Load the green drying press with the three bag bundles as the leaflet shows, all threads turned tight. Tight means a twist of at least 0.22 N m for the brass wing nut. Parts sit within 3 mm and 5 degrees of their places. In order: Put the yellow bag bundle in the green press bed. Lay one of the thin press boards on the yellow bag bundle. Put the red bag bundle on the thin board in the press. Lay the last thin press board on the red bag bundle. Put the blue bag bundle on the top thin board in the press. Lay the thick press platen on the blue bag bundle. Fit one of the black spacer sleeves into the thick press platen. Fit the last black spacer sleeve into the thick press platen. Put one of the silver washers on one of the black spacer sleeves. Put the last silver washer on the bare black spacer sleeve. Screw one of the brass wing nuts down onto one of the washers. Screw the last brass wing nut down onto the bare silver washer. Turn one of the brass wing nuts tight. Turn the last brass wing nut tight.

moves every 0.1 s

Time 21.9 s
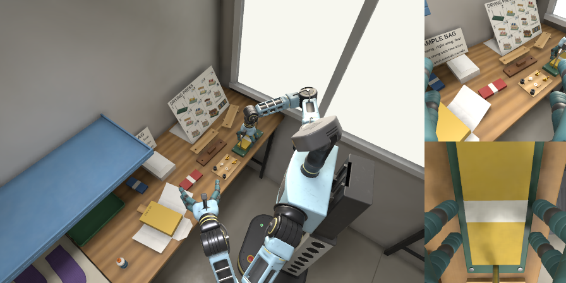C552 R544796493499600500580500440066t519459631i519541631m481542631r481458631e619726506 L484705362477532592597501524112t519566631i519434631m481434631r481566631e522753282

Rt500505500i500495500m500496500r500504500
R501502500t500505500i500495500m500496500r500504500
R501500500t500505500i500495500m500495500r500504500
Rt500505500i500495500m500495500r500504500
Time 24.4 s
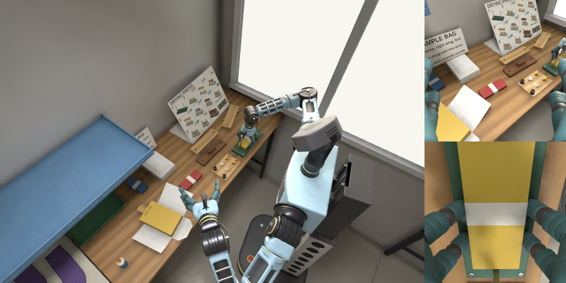C552 R545797494499600500580500440050t519468631i519534631m481534631r481467631e619726506 L484705362477532592597501524112t519566631i519434631m481434631r481566631e522753282

Rt500495500i500505500m500505500r500496500
Rt500490500i500509500m500509500r500490500
Rt500491500m500509500
Rt500494500i500505500m500505500r500494500
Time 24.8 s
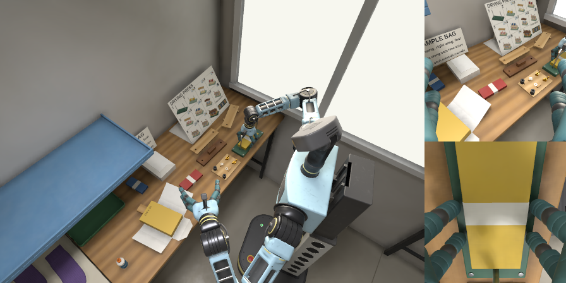C552 R545797494499600500580500440067t519459631i519542631m481541631r481459631e619726506 L484705362477532592597501524112t519566631i519434631m481434631r481566631e522753282

Rt500499500i500501500m500501500
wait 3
R501493499
R500486500t500498500i500502500m500502500r500498500
R499476505502499502500
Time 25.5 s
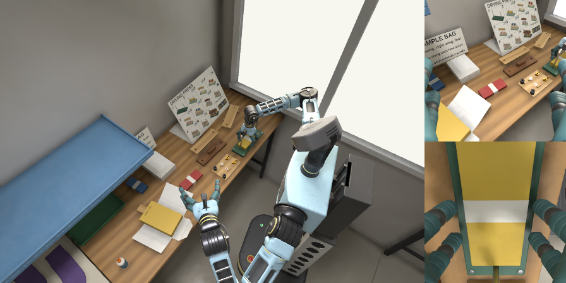C552 R544796494499600500580500440070t519457631i519543631m481543631r481457631e619726506 L484705362477532592597501524112t519566631i519434631m481434631r481566631e522753282

R496470512504497504500
R489473525508495507500
R483481538510493509500
R478493549511491508500
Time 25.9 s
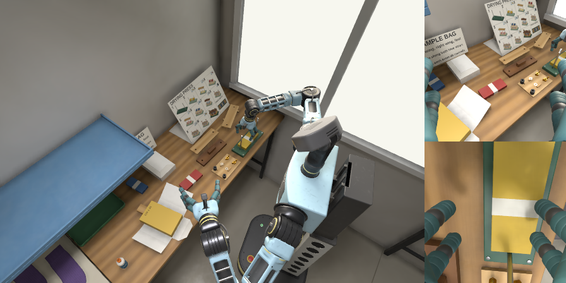C552 R541787501492599507582510444073t519456631i519545631m481544631r481456631e621724506 L485705362477532592597501524112t519566631i519434631m481434631r481566631e522754282

R476502554510490506500
R475508556508489503500e482502504
R474511556506488501500e474502504
R474512556500489496500
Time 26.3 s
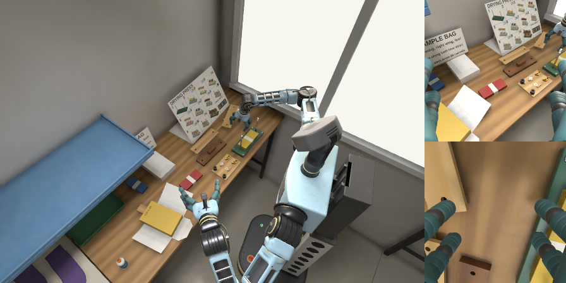C552 R532789520487598514588518456073t519456631i519545631m481544631r481456631e616725507 L484705362477532592597501524112t519566631i519434631m481434631r481566631e522753282

R474513556495489492500
R475512553492491490500
R477511547491492490500
R483508536493495493500
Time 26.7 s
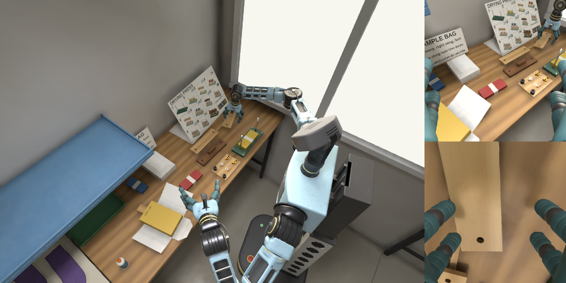C552 R524793539496600505594505466073t519456631i519545631m481545631r481456631e596727507 L484706363477533592597501524112t519566631i519434631m481434631r481566631e522754282

R489505524495497496500
R495502512
hold
R500500501
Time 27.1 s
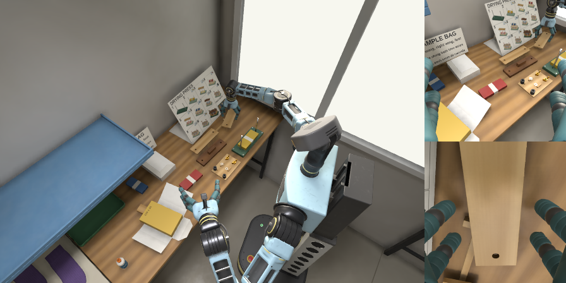C552 R521794545499600499595500468073t519456631i519545631m481545631r481456631e586729504 L484705362477532592597501524112t519566631i519434631m481434631r481566631e522754282

hold
hold
hold
R501504499500499500500
R501509498
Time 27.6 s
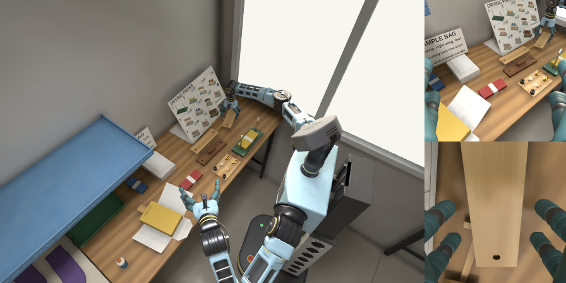C552 R521795545500600500595500468073t519456631i519545631m481545631r481456631e585729504 L484705362477532592597501524112t519566631i519434631m481434631r481566631e522754282

R500513498
R500515498t500506500i500496500m500496500r500505500
R500513499
R501510499t500506500m500496500r500505500
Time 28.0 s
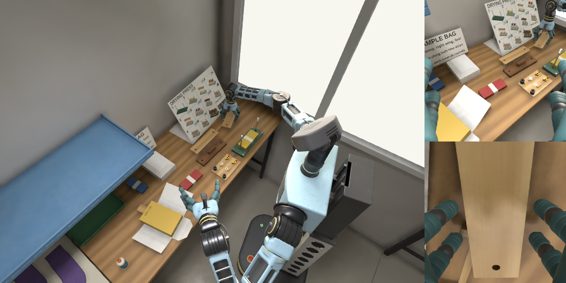C552 R521800545500600500595500469067t519460631i519543631m481542631r481459631e584731503 L484705362477532592597501524112t519566631i519434631m481434631r481566631e522754282

R501506500501499500500t500505500i500496500m500495500r500505500
Rt500505500i500496500m500495500r500505500
Rt500505500i500496499r500505500
R502502499500500499500t500505500i500496499m500495499r500505500
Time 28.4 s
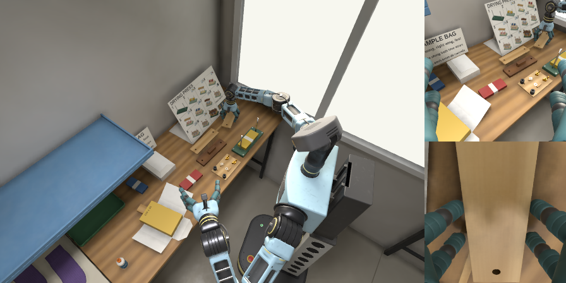C552 R520800545499600501595501470058t519465631i519539631m481538631r481460631e584731503 L485705362477532592597501524112t519566631i519434631m481434631r481566631e522754282

R502502499t500500501i500500499m500501500
Rt500499500m500501500r500506500
Rr500501500
Rt500507499i500490500m500490499r500509500
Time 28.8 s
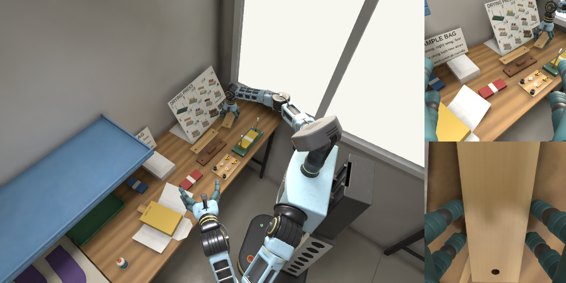C552 R520801545499600500595501469059t519464631i519539630m481539631r481461630e584731503 L484706362477532592597501524112t519566631i519434631m481434631r481566631e522754282

Rt500513498i500481498m500480497r500519498
Rt500517497i500474496m500474495r500527496
Rt500517496m500478495
Ri500477496
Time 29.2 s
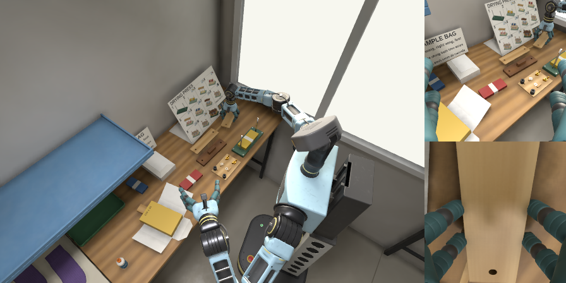C552 R520800545499600500595501469054t519465631i519535631m481534631r481463630e584731503 L484706362477532592597501524112t519566631i519434631m481434631r481566631e522754282

R503498499t500517497r500524496
R503492499
R504480497502501500500
R506464491506502504500
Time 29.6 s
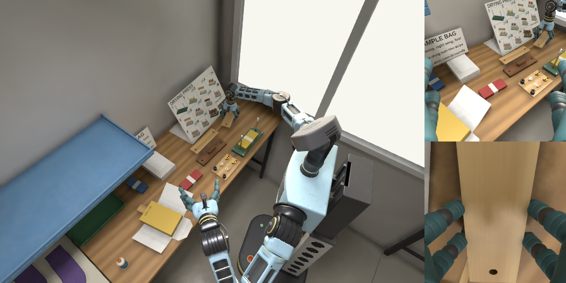C552 R521799545499600501595501469054t519466631i519536631m481534631r481464631e586730504 L484706363477533592597501524112t519566631i519434631m481434631r481566631e522754282

R510454481510504508500
R514453471513505511500
R519456461512507512500
R522460454510509512500
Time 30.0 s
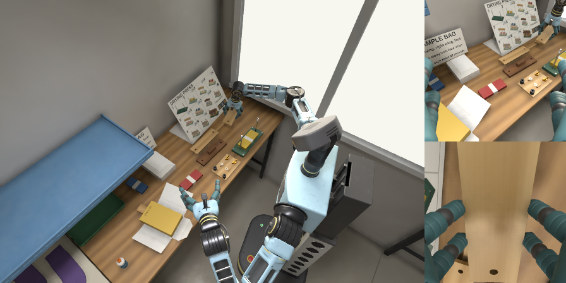C552 R524783537489598515592516465054t519466631i519536631m481535631r481464631e604725507 L485705362477532592597501524112t519566631i519434631m481434631r481566631e522754282

R525463448505510509500
R526465445501510506500
R526467445495510501500
R526468446491510497500
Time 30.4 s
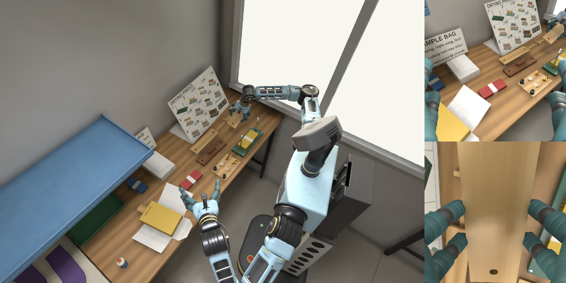C552 R532771519482596521586526455054t519466631i519536631m481535631r481464631e619722506 L485705362477532592597501524112t519566631i519434631m481434631r481566631e522753282

R525470446487510492500
R525472447485509489500
R522480451486508488500
R520493458488506489500
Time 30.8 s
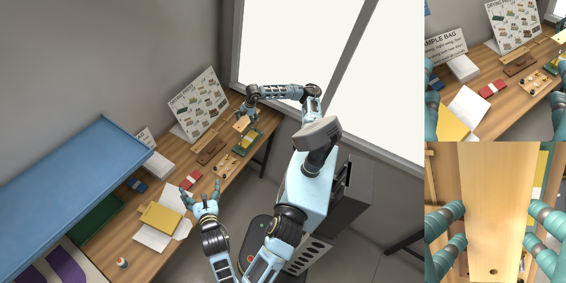C552 R541762501493599508582510443054t519466631i519536631m481535631r481464631e619720506 L484705362477532592597501524112t519566631i519434631m481434631r481566631e522753282

R515505469492504492500
R509514482495502495500
R504514492
R502509498
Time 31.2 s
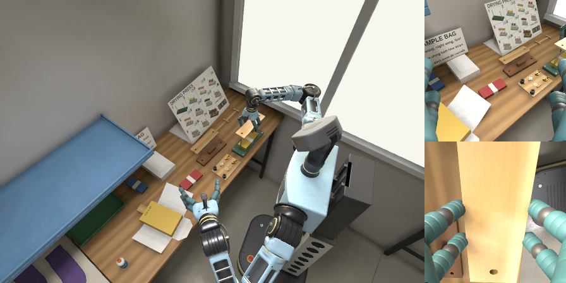C552 R544765493500600501580501440054t519466631i519536631m481535631r481464631e619721506 L484705362477532592597501524112t519566631i519434631m481434631r481566631e522753282

hold
hold
hold
hold
R500500499500498501500
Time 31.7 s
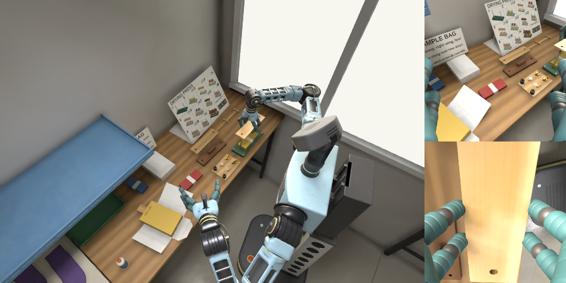C552 R544766493500600501580500440054t519466631i519536631m481535631r481464631e619721506 L484705362477532592597501524112t519566631i519434631m481434631r481566631e522753282

R500501499500496501500i500476494
hold
hold
R501501499
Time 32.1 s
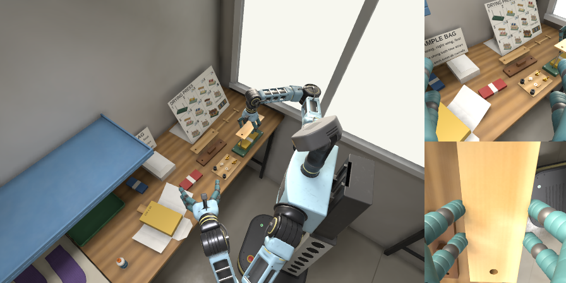C552 R544767493500600501582501443054t519466631i519536631m481535631r481464631e619721506 L484705362477532592597501524112t519566631i519434631m481434631r481566631e522753282

R501504499
R501505499
R501506500
R501506500
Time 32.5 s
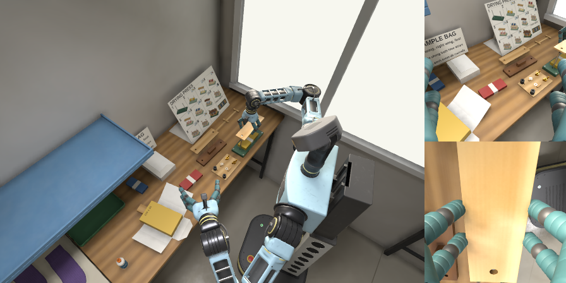C552 R544769493500600501582501443054t519466631i519536631m481535631r481464631e619721506 L484705362477532592597501524112t519566631i519434631m481434631r481566631e522753282

R501506500
hold
hold
hold
hold
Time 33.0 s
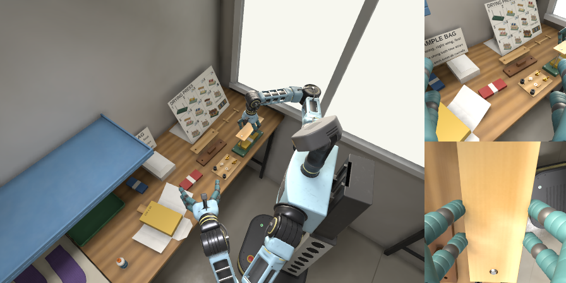C552 R544770493500600501582501443054t519466631i519536631m481535631r481464631e620721506 L484705362477532592597501524112t519566631i519434631m481434631r481566631e522753282

R501506499
R501514499
R501526499
R500535500500500501500
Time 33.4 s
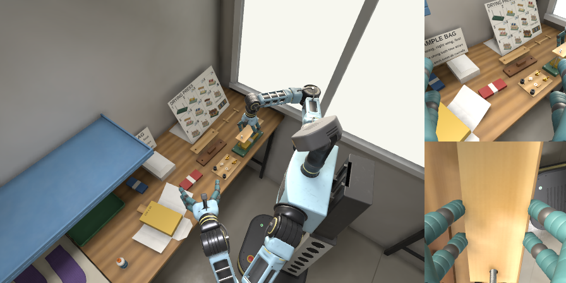C552 R544776493500600501582501443054t519466631i519536631m481535631r481464631e620722506 L484705362477532592597501524112t519566631i519434631m481434631r481566631e522753282

R500541500
R501543500
R501538499
R501531499
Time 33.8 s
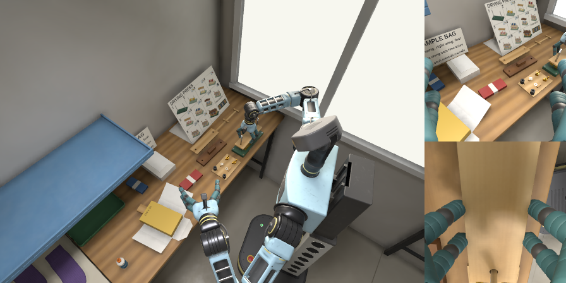C552 R544790493499600500582501443054t519466631i519536631m481535631r481464631e619724506 L484705362477533592597501524112t519566631i519434631m481434631r481566631e522753282

R501521499
R501513500t500512498i500482497m500483497r500517497
R501507500t500504500i500494500m500494500r500506500
Rt500499500i500501500m500501500r500499500
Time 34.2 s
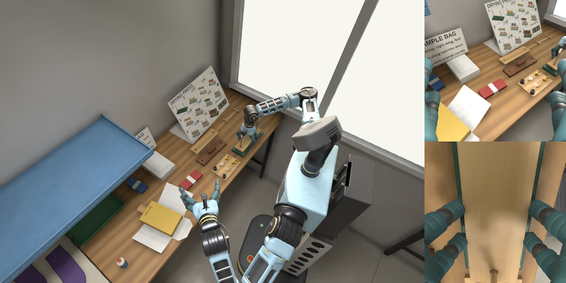C552 R544795493499600501582501443056t519465631i519537631m481536631r481464631e619725506 L484705362477532592597501524112t519566631i519434631m481434631r481566631e522753282

Rt500497500i500503500m500503500r500497500
Rt500495500i500505500m500505500r500495500
Rt500492500i500507500m500507500r500492500
Ri500505500r500495500
Rt500496500i500502500m500503500
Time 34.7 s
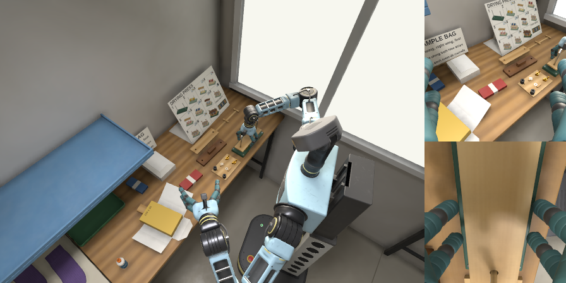C552 R544795493499600501582501443069t519458631i519543631m481542631r481457631e619726506 L484706362477532592597501524112t519566631i519434631m481434631r481566631e522754282

Rt500499500
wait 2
R501492500
R501483500500499500500
R501466499501493502500
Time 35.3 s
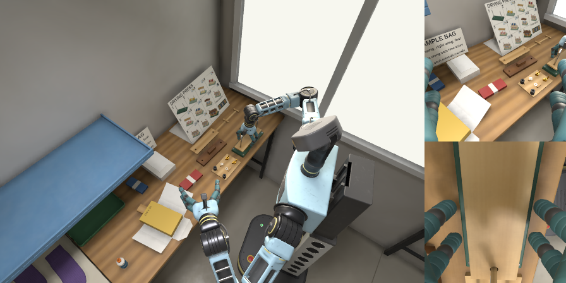C552 R544793493499600501582501443071t519457631i519544631m481543631r481457631e619725506 L484705362477532592597501524112t519566631i519434631m481434631r481566631e522753282

R501451499503485503500
R501439499505476505500
R500434498508469506500
R496435495510465507500
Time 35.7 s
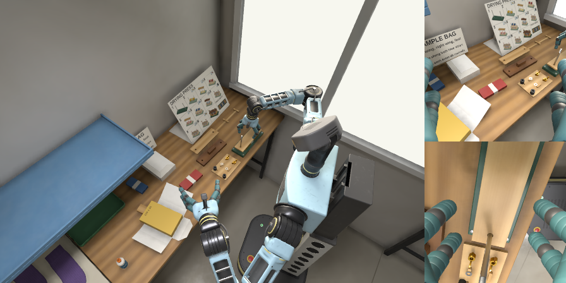C552 R544774493493600505593509464071t519457631i519544631m481543631r481457631e623722505 L484705362477532592597501524112t519566631i519434631m481434631r481566631e522754282

R490440489511463507500
R479454481511463507500
R469469473511462506500
R463487469511462506500
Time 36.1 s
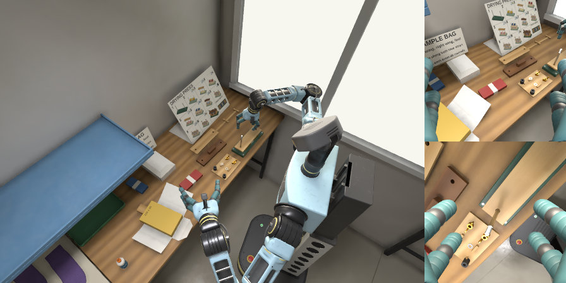C552 R537757488481597512598518508071t519457631i519544631m481543631r481457631e618720506 L485705362477532592597501524112t519566631i519434631m481434631r481566631e522753282

R461501467511462505500e461502503
R462510467509462503500e461503503
R462514467509461501500e459504501
R462516468508461500500e458505498
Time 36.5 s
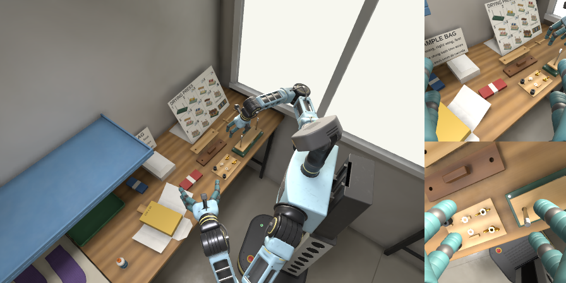C552 R524759477472595513584517552071t519457631i519543631m481543631r481457631e604721507 L484705362477532592597501524112t519566631i519434631m481434631r481566631e522753282

R462517469508461500500
R463517469508461500500
R464517469509462500500
R463517469510462500500
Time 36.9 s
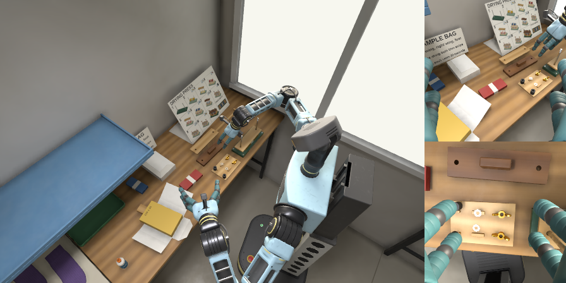C552 R510764466468594509551509585071t519457631i519543631m481543631r481457631e590723505 L484706362477533592597501524112t519566631i519434631m481434631r481566631e522753282

R462517468510462500500
R462517468509461498500
R461518468507461496500
R460518467506462494500
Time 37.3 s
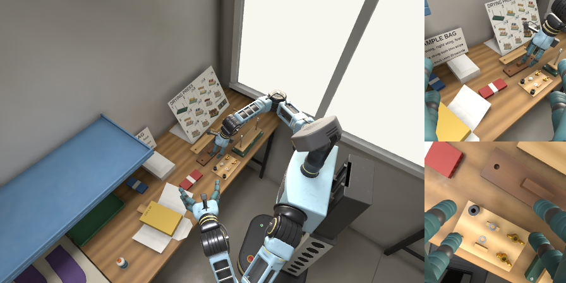C552 R497770455468595504509498600071t519457631i519543631m481543631r481457631e575725500 L484706362477533592597501524112t519566631i519434631m481434631r481566631e522753282

R459519467506462493500
R457519466505462492500
R456520464504462491500
R453522463502463490500
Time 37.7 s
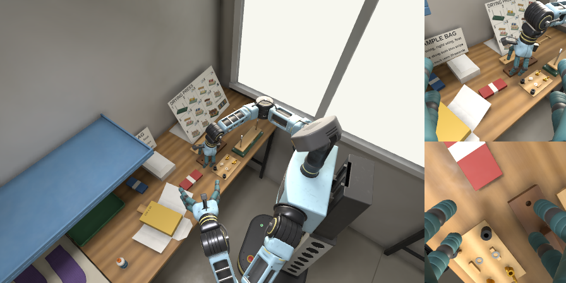C552 R482777444478598498464494593071t519457631i519543631m481543631r481457631e558727488 L484706362477533592597501524112t519566631i519434631m481434631r481566631e522753282

R452526462502464490500
R457533465501468491500
R465537470500473493500
R478535481500482496500
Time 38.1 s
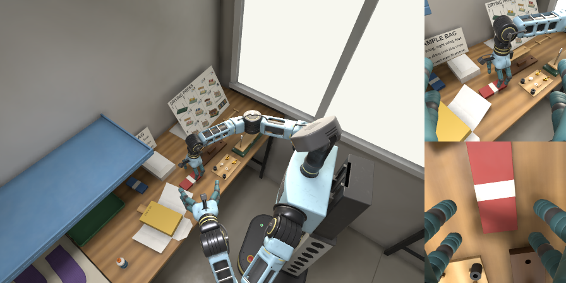C552 R467787432493600493431500572071t519457631i519543631m481543631r481457631e543730464 L484706362477533592597501524112t519566631i519434631m481434631r481566631e522753282

R490528491500490499500
R498517498
R501508501
hold
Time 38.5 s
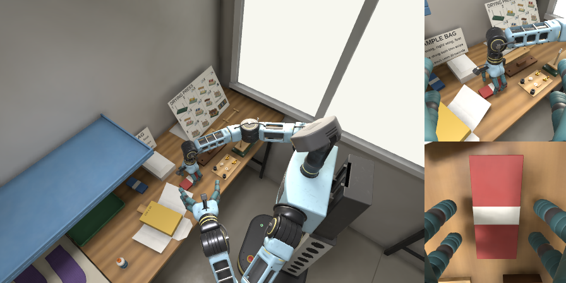C552 R464795429495600493425501566071t519457631i519543631m481543631r481457631e540732456 L484706362477532592597501524112t519566631i519434631m481434631r481566631e522753282

hold
hold
hold
hold
hold
